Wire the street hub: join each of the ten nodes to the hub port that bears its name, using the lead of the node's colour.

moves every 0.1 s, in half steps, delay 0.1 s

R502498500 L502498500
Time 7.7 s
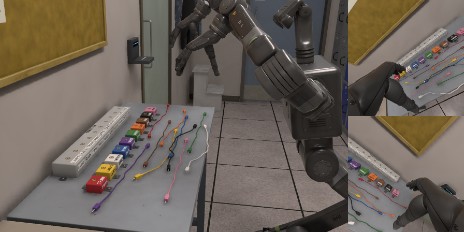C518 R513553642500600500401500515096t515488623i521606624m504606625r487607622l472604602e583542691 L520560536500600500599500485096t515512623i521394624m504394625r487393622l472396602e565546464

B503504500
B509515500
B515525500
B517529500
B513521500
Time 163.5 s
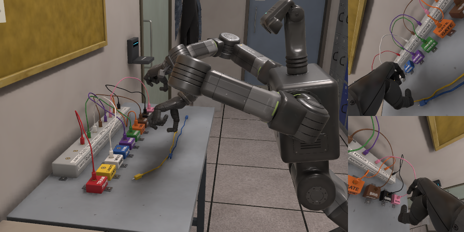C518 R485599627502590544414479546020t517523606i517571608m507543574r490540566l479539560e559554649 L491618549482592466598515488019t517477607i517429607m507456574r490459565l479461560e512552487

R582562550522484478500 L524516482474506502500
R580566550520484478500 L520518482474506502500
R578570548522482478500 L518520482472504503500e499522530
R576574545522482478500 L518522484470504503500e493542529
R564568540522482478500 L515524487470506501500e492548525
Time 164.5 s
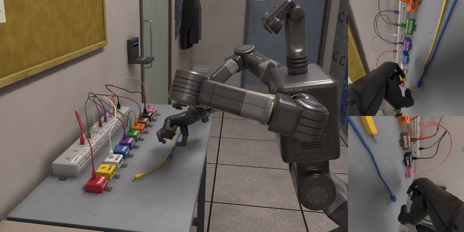C518 R515628647513568573402499517020t517523606i517571608m507543574r490540566l479539560e582569664 L497627542475569432596510475019t517477607i517429607m507456574r490459565l479461560e511564499

L502500498
R502496498502500500500
hold
hold
R500516498t500502500i500497500 L500518496500502502500t500497499i500503500
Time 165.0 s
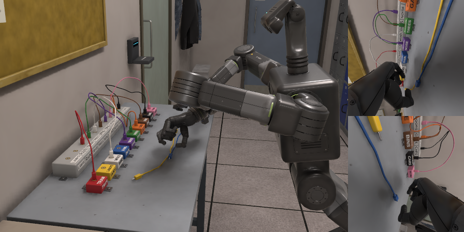C518 R516629647513567573402500517020t517523606i517571608m507543574r490540566l479539560e582569664 L497628542476569432596510475019t517477607i517429607m507456574r490459565l479461560e511565500

R500532496500498500500t500505500i500495500 L498536496t500495499i500505500e494536501
R500536496 L500540496e494542501
R500528498i500495500 L500530496i501505500e496536502
R502518498t500502500i500495500 L502520496i500505500
R502510498i501495500 L502514498t501499500i501505500
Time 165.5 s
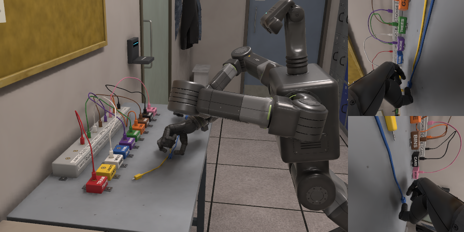C518 R515636647512567573401500517012t517527606i517565608m507543574r490540566l479539560e580571664 L497636542474569432596511475011t517472606i518435608m507456574r490459565l479461560e510571500

R502502498t501502500i501495500 Lt501498500i501505500
Rt501503500i501495500 L500500498502502500500t500497500i500505500
Rt500504500i500495500 Lt500496500i500505500
Rt500504500i500495500 Lt500496500i501505500
Rt500504500i501495500 L502498498t500496500i501505500
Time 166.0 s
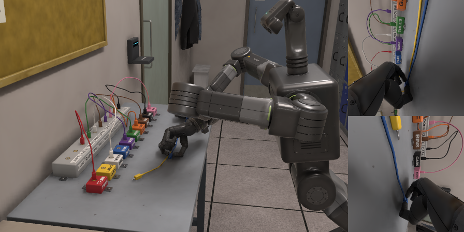C518 R516637647512567573401500517004t518531607i518558608m507543574r490540566l479539560e580572664 L497637542474569433596511474004t518469606i518442608m507456574r490459565l479461560e510573500

Rt500502498i501497498 Lt500498499i500503498
Rt501510494i502490493m500500498r500501498l500500498 Lt501488494i502511493m500500497r500500498l500499498
Rt502517489i503483487m500500497r500500497l501500497 Lt503480489i504518487r500500497l500500497
Rt502520489i504482487m500500497r500500497 Lt503478487i505520486m500500497
Rt503521488i505479486m500500497r500500497l501501497 Li504520486m500500497r500500497l501500497
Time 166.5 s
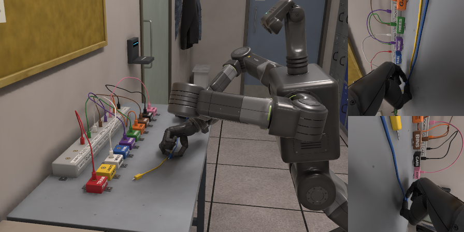C518 R516637647512567573401500517001t518533606i519557608m507543572r490540564l479539557e580572664 L497637542474569433596511474002t517467607i519444608m507456572r490459563l479461557e510573500

Rm500500497r500500497 Lm500500497r500500497
Rm500500497r500500497l500500498 Lt503478486i505521485m500500497l501499498
R500490498i505479484m500500497r500500497l500500498 L502490498m500500497r500500497l500500498
R500476496 L502478500
R501458494500500500500t502521486m500500497r500501497l500501498 L502460502m500500497r500499497l500500498e506466505
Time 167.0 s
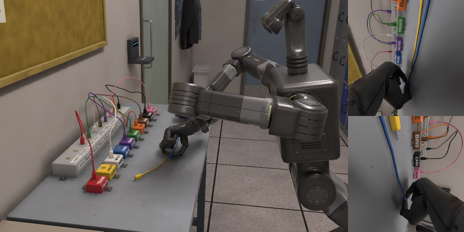C518 R516636647512567573401500517001t518533607i518556609m507543567r490540559l479540554e580572664 L497636542474569433596511474001t517466607i519444609m507456567r491459559l479461554e510573500

R501446492 L502446502e508450503
R501446492 L504446502m500500497r499499498l500499499e508452501
R501456494m500501498r499501499l500501499 L502458502
R500472496 L502474500
Lm500499499r500498499l500499499
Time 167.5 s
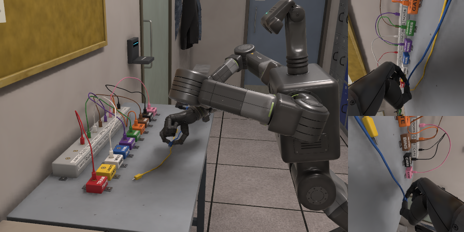C518 R515625646512567573401500516001t519534607i519556609m507544563r490542557l478541552e582568664 L497625543474569433596511474001t517466607i518444609m507456563r490458557l479460552e511563499

Rm500501499r500502499l500501499
hold
hold
R500496496495504506500 L500496498506498501500
R499494494489508511500 L496492496516498500500
R495492487480514518500 L491486493526496498500e492492461
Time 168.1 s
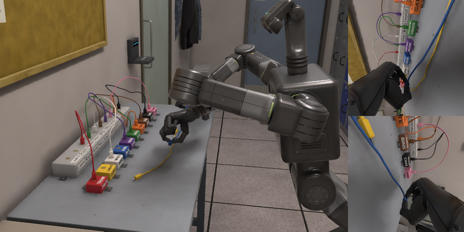C518 R515625646512569572402498518002t519534607i519556609m507545562r490543556l478542551e583568664 L497624543474571434596512475002t517466607i518444609m507455563r490457556l478459551e511563499

R490488479476518524500 L483480490530496497500e495474451
R483486470475520526500 L475472490534494497500e499460446
R476484460475520526500 L469468487534494497500e500468442
R469484449475520526500 L459462486534494499500e497484431
R466482440473522526500 L453460483534494499500e497492427
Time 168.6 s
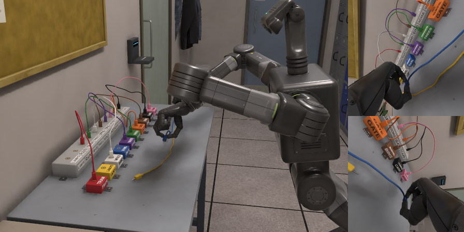C518 R511623638506584554408484535002t519534607i519556609m507545562r490543556l478542551e581568663 L492619542479587455597515483002t517466607i518444609m507455563r490457556l478459551e510557487

R460480434473522526500e442484472 L447454483536494497500e501492428
R459480428473520526500 L443452483536496497500
R453478421475520526500 L437450482536496499500
R452480417475520526500 L435452482534496499500
R448480413475520526500 L431452481534494497500
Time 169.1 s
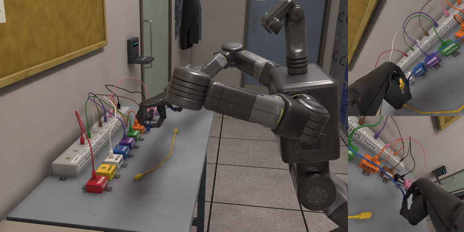C518 R497618618492594532423474558002t519534607i519556609m507545562r490543556l478542551e562565654 L475607539482597486598517493002t517466607i518444609m507455563r490457556l478459551e510556465

R446480408473520526500 L428452479534494497500
R447482407473520526500 L428454479534494499500
R445482404473520526500e432488431 L426456477534494499500
R445484402473520526500e435478421 L426460479536496499500
R445484404475520528500e441488424 L424464479536496499500
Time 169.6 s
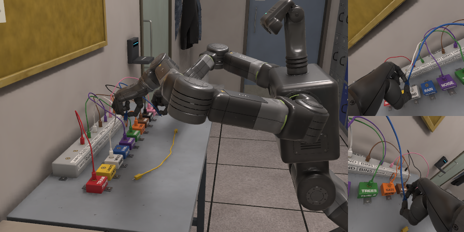C518 R484615597477596515439474575002t519534607i519556609m507545562r490543556l478542551e547564642 L458598536485598511599515502002t517466607i518444609m507455563r490457556l478459551e512559455

R447488405475520528500e447488423 L426470479536494499500
R446492408473520526500e451492419 L427476481534494497500
R448492413473520526500e457506424 L431482481534494497500
R450496413473520526500 L433490484534494499500
R453500419475518526500 L439500484534494499500
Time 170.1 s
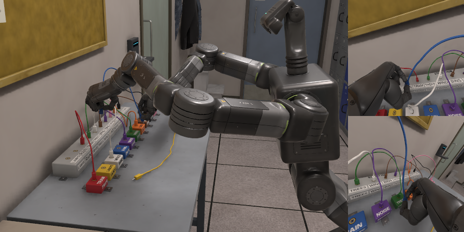C518 R469613572457590500459480589002t519534607i519556609m507545562r490543556l478542551e534562622 L439591532486591540599510511002t517466607i518444609m507455563r490457556l478459551e512565449

R457502424475520528500 L441508484534494499500
R462506432473520528500 L445520487536496499500
R464512434473518526500t501520487i505479483 L449532489534496499500
R466518440480514520500 L455554490526496498500
R467524445489510513500 L459572492516496500500
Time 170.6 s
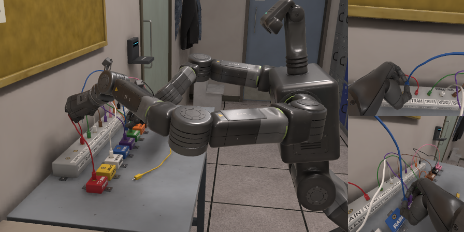C518 R457615553437577491478494597002t518534607i519556609m507545562r490543556l478542551e526569604 L424596529486575564598504517002t517466607i518444609m507455563r490457556l478459551e511575448

R478528460495504508500 L470582495508498501500
R486528475 L482580496
R495522491 L494564499e499528506
R500514498 L500546502
R504506500 L504522502
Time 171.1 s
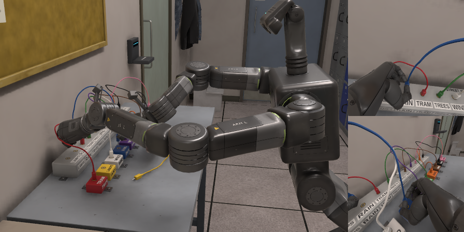C518 R452622546433574490481496598002t518534607i519556609m507545562r490543556l478542551e524576593 L418616528485572568598503518002t517466607i518444609m507455563r490457556l478459551e511587450

L504506502
hold
R502498502
hold
hold
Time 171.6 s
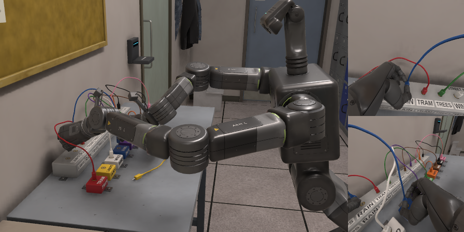C518 R452622545433574490481496598002t518534607i519556609m507545562r490543556l478542551e524576593 L418617528485572568598503518002t517466607i518444609m507455563r490457556l478459551e511588450

hold
R504498504 L504496504
hold
R502498504
hold
